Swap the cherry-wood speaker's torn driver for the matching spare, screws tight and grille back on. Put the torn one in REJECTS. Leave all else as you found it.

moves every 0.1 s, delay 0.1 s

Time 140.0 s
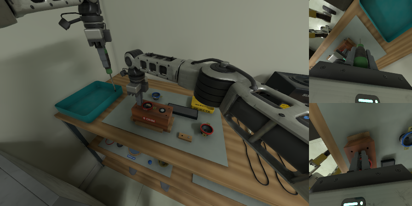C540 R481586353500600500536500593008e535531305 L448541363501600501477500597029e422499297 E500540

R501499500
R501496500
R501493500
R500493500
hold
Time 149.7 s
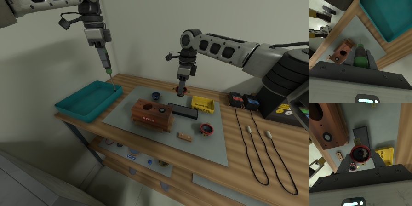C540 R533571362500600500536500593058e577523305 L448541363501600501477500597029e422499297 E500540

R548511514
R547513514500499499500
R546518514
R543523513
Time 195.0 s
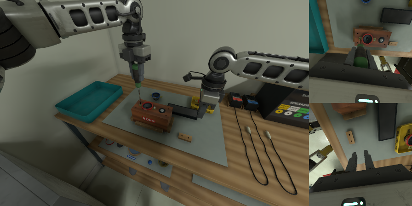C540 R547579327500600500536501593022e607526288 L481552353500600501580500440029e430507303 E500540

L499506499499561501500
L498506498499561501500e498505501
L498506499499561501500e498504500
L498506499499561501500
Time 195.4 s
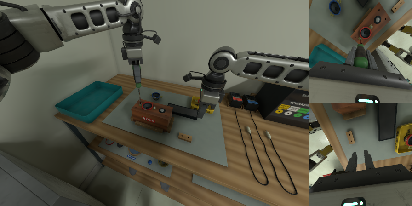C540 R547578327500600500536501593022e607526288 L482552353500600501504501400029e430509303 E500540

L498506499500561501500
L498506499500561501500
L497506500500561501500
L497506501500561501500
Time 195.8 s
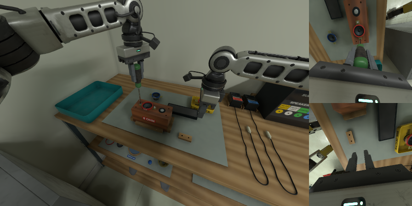C540 R547578327500600500536501593022e607526288 L481552352500600501424501435029e429510304 E500540

L497506501500561501500
L498506501500557501500
L499506501500536501500
L499506501
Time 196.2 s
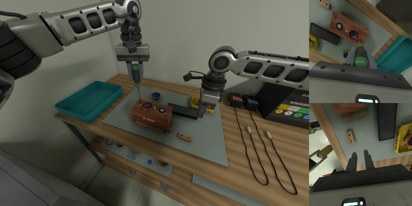C540 R547578327500600500536501593022e607526288 L481552352501600501401500517029e428513304 E500540

L499506501499503501500
hold
hold
L499501500500499501500
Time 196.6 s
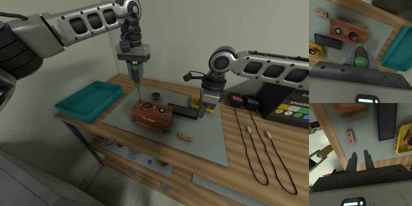C540 R547578327500600500536501593022e607526288 L481552352501600501404500528029e428513304 E500540

L499496500500494501500
L500495500500475501500
L501496500500455501500e503492498
L502499500500445500500e502493498
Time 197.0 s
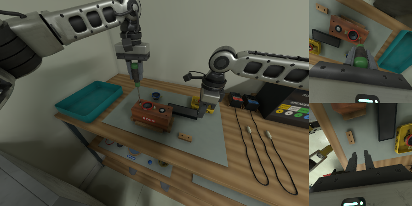C540 R547578327500600499536501593022e607525287 L480551352500600501402500519029e429512304 E500540

L501500500500441499500
L501500500500440499500
L501500501500440500500
L501500501499441500500
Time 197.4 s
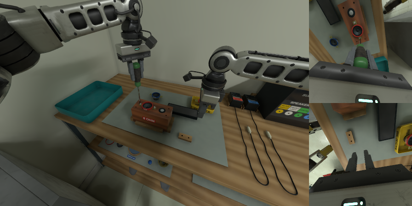C540 R547578327500600499536501593022e607525287 L481551352499600501427500432029e430510303 E500540

L501500501499441500500
L500500501500440500500e502493498
L500500501500440500500
L500499501500440500500
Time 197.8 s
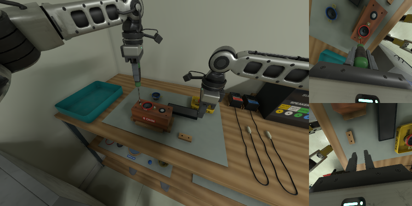C540 R547578327500600499536501593022e607525287 L481551352499600499507499400029e431508303 E500540

L500499502500440500500
L500500502500440500500
L499500501500441500500
L499500500500441500500
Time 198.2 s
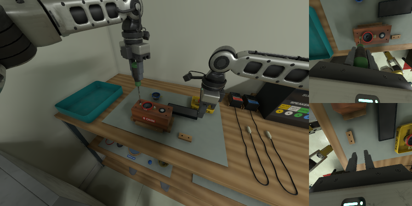C540 R547578327500600499536501593022e607525287 L481550353500600499583499444029e432506302 E500540

L499500500500440500500e500492497
L498499500500440500500
L499499500500440500500
L499500500499440500500
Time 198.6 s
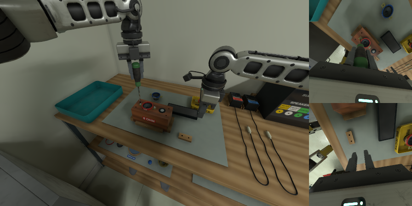C540 R547578327500600499536501593022e607525287 L481551353500600500596500529029e431503301 E500540

L499500499499440500500
L499500499500440500500
L499500499500445500500e500490495
L499505499500466500500
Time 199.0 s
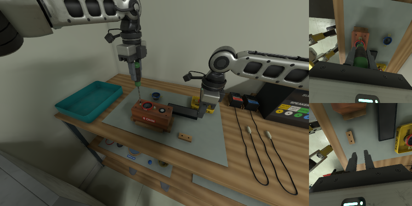C540 R547578327500600499536501593022e607525287 L480551353500600500536500593029e431500300 E500540

L500509500500491500500
L500507501500522500500
L500507502500548500500
L501507502500559500500
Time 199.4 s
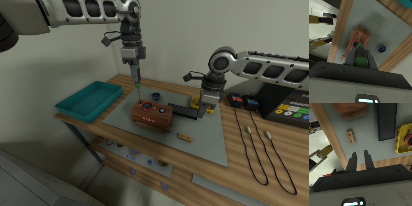C540 R547578327500600500536501593022e607526288 L480552353501600501521499598029e431500300 E500540

L501506501500561500500
L501506501500561500500
L501506500499561500500
L501506500499561500500
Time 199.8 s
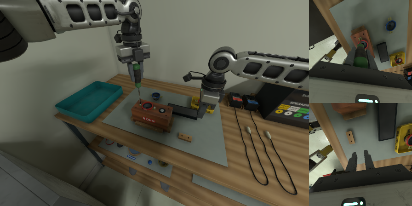C540 R547579327500600500536501593022e607526288 L481552353501600500583499556029e431503301 E500540

L501506499500561501500
L501506499500561501500
L500506499499561501500e500507502
L500506499499561501500e501505502
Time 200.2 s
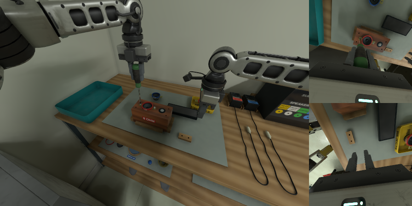C540 R547578327500600500536501593022e607526288 L481552353500600500592500460029e431506303 E500540

L500506498499561501500e500506502
L499506498499561501500e498507502
L498506498499561501500e498507502
L498506499499561501500
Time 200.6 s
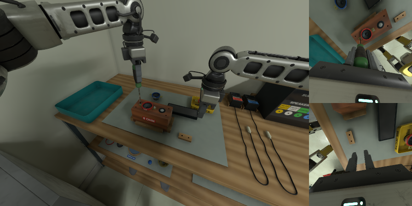C540 R547578327500600500536501593022e607526288 L482552353500600501526501403029e430508303 E500540

L498506499499561501500
L498506499499561501500
L497506499500561501500
L497506500500561501500
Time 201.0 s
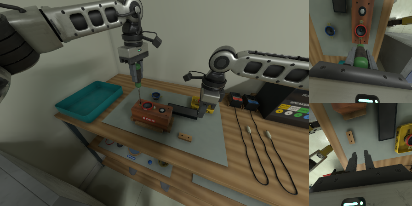C540 R547578327500600500536501593022e607525288 L481552352500600501440501420029e429510304 E500540

L497506501500561501500
L498506501500561501500
L498506501500557501500
L498506501500536501500
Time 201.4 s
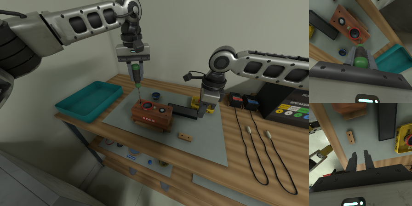C540 R547578327500600500536501593022e607525288 L481552352501600501401501486029e428512304 E500540

L499506501
L499506501500503501500
hold
hold
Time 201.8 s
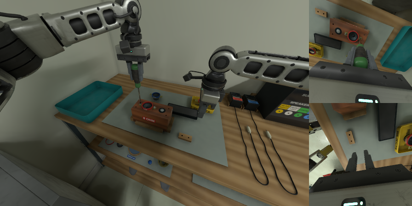C540 R547578327500600500536501593022e607525288 L481552352501600501404500528029e428513304 E500540

L499500501499499501500
L499496501499494501500e503494499
L500495500500475501500e502492498
L500496499500455501500e501494498
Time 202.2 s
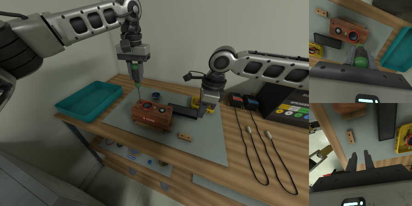C540 R547578327500600499536501593022e607525287 L480551352500600500403500524029e429512304 E500540

L502499499500445500500e501496499
L502500501500441500500
L501500501500440500500
L501500500500440500500
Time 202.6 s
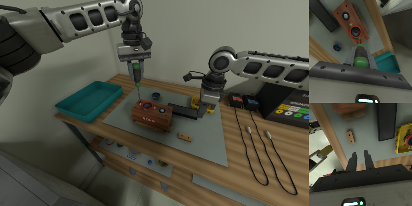C540 R547578327500600499536501593022e607526287 L481551352499600500413499450029e430510304 E500540

L501500501500440500500
L501500501500440500500
L501500501500441499500e501493498
L500500501500441500500
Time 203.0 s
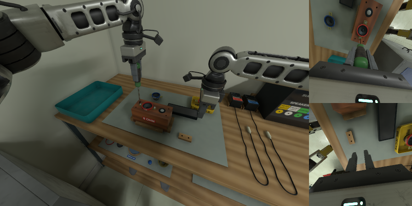C540 R547578327500600499536501593022e607526287 L481551352499600500485499401029e431509303 E500540

L500499501500440500500
L500500501500440500500
L499500501500440500500
L499499501500440500500
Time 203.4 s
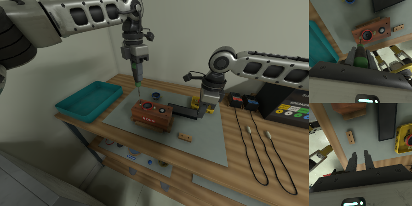C540 R547578327500600499536501593022e607526287 L481551353500600499568500427029e431506302 E500540

L499499501500440500500
L499500501500441500500
L498500500500441500500e500491496
L499500500499440500500
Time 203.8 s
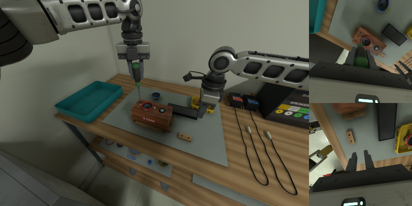C540 R547578327500600499536501593022e607526287 L481551353500600500600500496029e431504302 E500540

L499499500499440500500
L499500500500440500500
L499500499500440500500
L499499498500444500500
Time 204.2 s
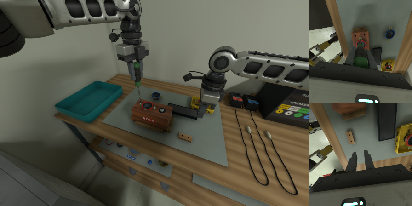C540 R547578327500600499536501593022e607525287 L480551353501600500556500583029e432501300 E500540

L500499499500465500500
L500500500
hold
L499500500500500500500
